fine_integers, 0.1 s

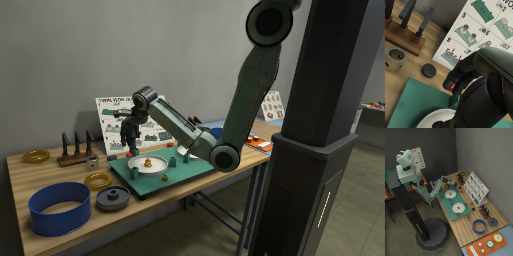R 510 196 125, 0 0 -100, 98 -19 0, 58, tips 19 18 149, 31 95 150, 8 95 150, -13 48 80. Base. Camera -289 588 503, 70 -65 -30, -65 -75 10
51041,19599,12476,-24176,-20000,-30,5763,1888,1780,14866,3090,9455,14987,794,9451,15007,-1327,4842,7971,0,0,0

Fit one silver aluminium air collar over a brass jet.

52979,21717,11966,-25593,-18155,-34,5732,1896,1777,14868,3088,9419,14988,792,9458,15003,-1330,4844,7934,3,0,-2
